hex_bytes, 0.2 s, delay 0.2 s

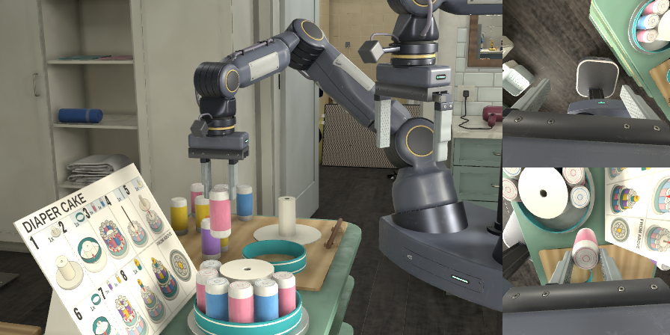R -69 349 1265, 0 100 0, -96 0 27, 40. L 234 200 968, 0 100 0, -50 0 87, 110. Base. Camera 576, 0 23 97, 100 2 0

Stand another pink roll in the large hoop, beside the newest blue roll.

8767B08517FB8057D3B2D8007FA801800800800000800800800
